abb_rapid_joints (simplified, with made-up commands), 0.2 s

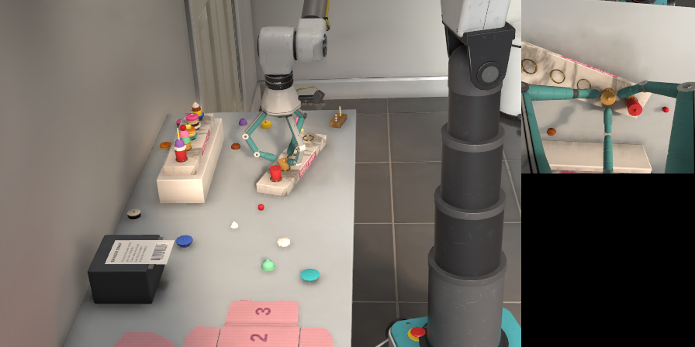R joints 35 59 -84 125 42 -74 23, 344 -231 23, 0 0 -100, 66 75 0, 34, tips 0 -23 167, 20 12 167, -21 12 167. Torso joints 491. Base. Camera 589 1445 964, -10 -87 -49, -99 15 -8
MoveAbsJ [35.2,58.9,-84.1,124.9,41.7,-74.1,23.2], v10, fine, tool0;
g_MoveTo 34.2;
Set_thumb [0.0,-23.3,167.3];
Set_index [20.4,11.9,167.3];
Set_middle [-20.5,11.6,167.2];
Set_torso [491.1];
Set_base [0.0,0.0,0.0];

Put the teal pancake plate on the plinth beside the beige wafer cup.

MoveAbsJ [36.9,54.7,-83.6,127.4,42.6,-80.0,27.1], v150, fine, tool0;
g_MoveTo 45.4;
Set_thumb [0.0,-29.0,167.3];
Set_index [25.2,14.8,167.3];
Set_middle [-25.3,14.5,167.2];
